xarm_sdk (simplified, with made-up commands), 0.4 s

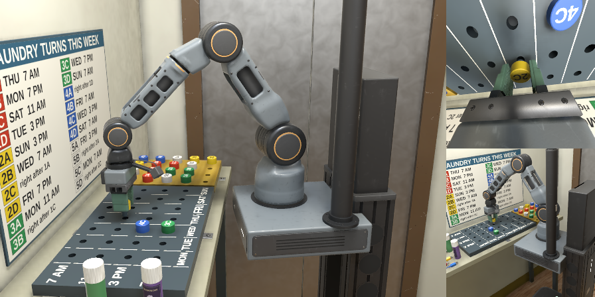R 484 62 64, 0 0 -100, 19 98 0, 32. Base. Camera 328 1158 540, -9 -95 -29, -99 10 -2
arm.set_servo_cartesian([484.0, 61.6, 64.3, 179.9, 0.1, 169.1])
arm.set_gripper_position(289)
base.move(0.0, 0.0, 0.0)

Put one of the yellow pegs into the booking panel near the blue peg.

arm.set_servo_cartesian([483.2, 61.4, 44.1, 179.9, 0.2, 169.1])
arm.set_gripper_position(200)
